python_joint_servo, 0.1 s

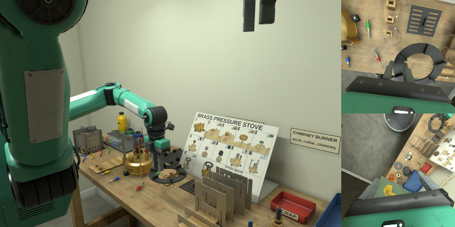R joints 3 147 6 66 -37 115 -149, 402 -533 602, 0 0 -100, 65 76 0, 110. L joints 102 14 -98 105 -80 81 96, 481 -46 122, -1 -1 -100, 11 -99 1, 27. Torso joints 603. Base. Camera 36 -802 548, 55 80 -23, 82 -57 -4
right.servo_j([0.046, 2.561, 0.102, 1.160, -0.642, 2.007, -2.593])
right.gripper.move(0.110)
left.servo_j([1.772, 0.239, -1.711, 1.827, -1.400, 1.420, 1.676])
left.gripper.move(0.027)
torso.move(0.603)
base.move(0.000, 0.000, 0.000)

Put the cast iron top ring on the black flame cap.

right.servo_j([0.047, 2.561, 0.102, 1.161, -0.642, 2.007, -2.593])
left.servo_j([1.817, 0.307, -1.661, 1.848, -1.341, 1.472, 1.593])
left.gripper.move(0.000)
